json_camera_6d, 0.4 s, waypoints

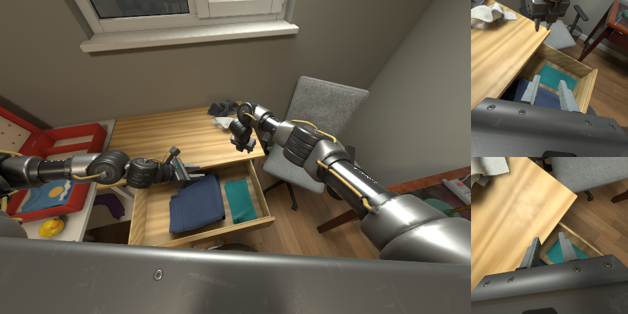R 49 -39 816, 14 33 93, 88 38 -27, 37. L -148 61 633, 63 6 77, 53 69 -49, 37. Base. Head 3 54. Camera 891, 0 -58 -81
{"right": {"position": [0.049, -0.039, 0.816], "rotation": [0.447, -0.862, 0.240, 0.884, 0.383, -0.270], "gripper": 0.037}, "left": {"position": [-0.148, 0.061, 0.633], "rotation": [0.565, -0.719, -0.405, 0.529, 0.692, -0.492], "gripper": 0.037}, "base": [0.000, 0.000, 0.000], "head": [0.052, 0.948]}

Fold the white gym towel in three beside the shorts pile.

{"right": {"position": [0.050, -0.039, 0.816], "rotation": [0.446, -0.862, 0.240, 0.884, 0.382, -0.270], "gripper": 0.037}, "left": {"position": [-0.148, 0.061, 0.633], "rotation": [0.565, -0.719, -0.405, 0.528, 0.692, -0.492], "gripper": 0.037}, "base": [0.023, 0.000, 0.000], "head": [0.049, 0.950]}
